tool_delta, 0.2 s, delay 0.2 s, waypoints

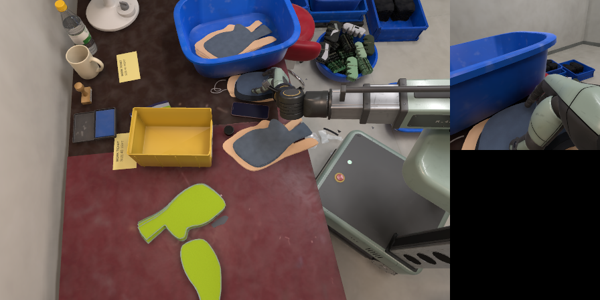R 101 883 601, -58 74 35, 52 0 86, 41, tips 15 8 125, 15 85 125, 6 43 74, -10 40 66. Camera 911, -2 93 37, 100 2 0

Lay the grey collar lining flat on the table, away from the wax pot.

R493501507500500500499t500500500i500501500m500500500r500500500
